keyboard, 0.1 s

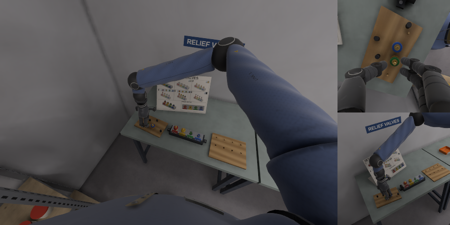R -165 746 535, 0 100 1, -10 1 -99, 33, tips 0 -28 177, 15 27 178, -15 27 178. Base. Camera 823, 0 77 64, 100 0 0

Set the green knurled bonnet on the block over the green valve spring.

> f8
